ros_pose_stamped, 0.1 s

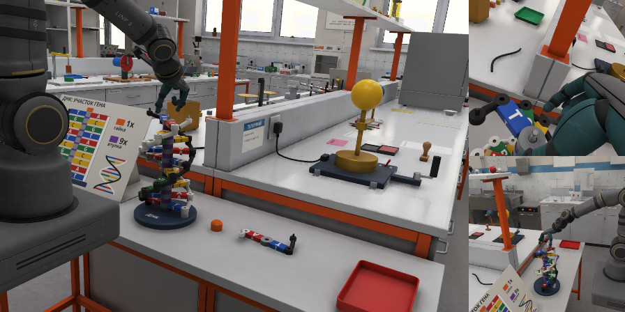R 469 35 309, 8 41 -91, 98 -20 -1, 35, tips 13 6 105, 13 70 105, 5 37 63. Base. Camera -341 -646 487, 83 49 -27, 52 -85 7
pose: {position: {x: 0.4689, y: 0.0347, z: 0.3087}, orientation: {x: -0.757, y: -0.617, z: -0.165, w: 0.138}}
gripper: {position: 0.0352}
thumb: {thumb_x: 0.0128, thumb_y: 0.0056, thumb_z: 0.1046}
index: {index_x: 0.0130, index_y: 0.0700, index_z: 0.1052}
middle: {middle_x: 0.0051, middle_y: 0.0367, middle_z: 0.0627}
base: {forward: 0.0000, left: 0.0000, turn_left: 0.000}

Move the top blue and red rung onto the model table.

pose: {position: {x: 0.4686, y: 0.0339, z: 0.3005}, orientation: {x: -0.757, y: -0.617, z: -0.165, w: 0.138}}
gripper: {position: 0.0292}
thumb: {thumb_x: 0.0128, thumb_y: 0.0094, thumb_z: 0.1046}
index: {index_x: 0.0130, index_y: 0.0664, index_z: 0.1052}
middle: {middle_x: 0.0051, middle_y: 0.0367, middle_z: 0.0626}
